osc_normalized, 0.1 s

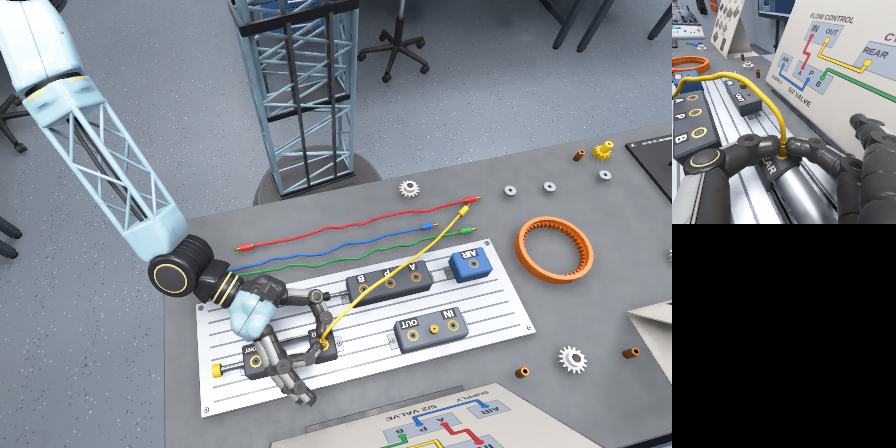R 739 -243 85, 66 64 -40, 71 -70 4, 5, tips 0 -16 159, 30 94 176, 0 12 161, -30 94 176. Base. Camera 906 -273 781, -48 18 -86, 37 93 -2

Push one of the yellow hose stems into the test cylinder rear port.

[0.013, 0.007, 0.067, 0.013, -0.013, 0.005, 1.00, 0.000, 0.000, 0.000, 0.000, 0.000, 0.000, 0.000, 0.000, 0.000, 0.000, 0.000, 0.000, 0.000, 0.000, 0.000]
